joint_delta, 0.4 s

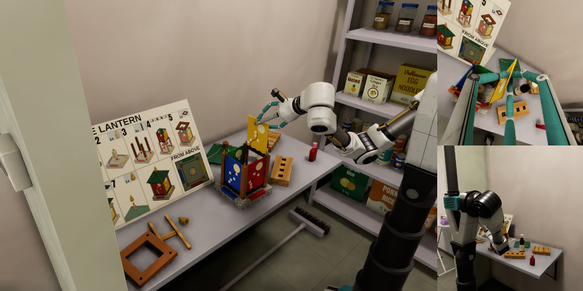R joints 32 -12 -67 109 -28 -110 146, 529 155 297, 81 -3 -59, -3 -100 1, 0, tips 0 -9 199, 5 2 199, -5 2 199. Torso joints 523. Base. Camera -148 969 808, 64 -58 -50, -67 -74 1

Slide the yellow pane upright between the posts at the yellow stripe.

R441522497473466571517502t500513495i493490496m511489494 B500500500
